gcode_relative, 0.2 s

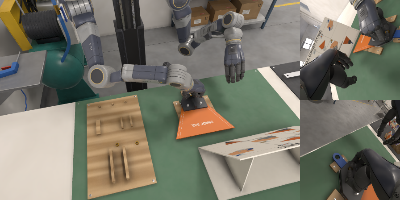R 397 205 11, 0 -1 -100, -32 95 -1, 0, tips 18 37 106, 19 59 107, 6 43 67, -10 40 59, -21 39 54. L 400 377 96, 33 18 -93, -83 52 -20, 30, tips 15 -24 125, 21 -69 126, 4 -69 125, -12 -70 122, -27 -72 109. Base. Camera 909 -79 699, -61 11 -78, 22 98 -3

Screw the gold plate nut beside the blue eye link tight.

T1 G91 G1 X0.5 Y-1.2 Z-0.3 A0.3 B-0.1 C-20.8 S0.0
T1 M100 (thumb) -0.8 -3.0 1.7
T1 M100 (index) -0.7 3.6 1.7
T1 M100 (middle) 0.0 0.1 -2.6
T1 M100 (ring) 0.4 1.1 -1.4
T1 M100 (little) -0.5 1.2 -0.9
T2 G91 G1 X0.0 Y0.0 Z0.0 A0.0 B0.0 C0.0 S29.8
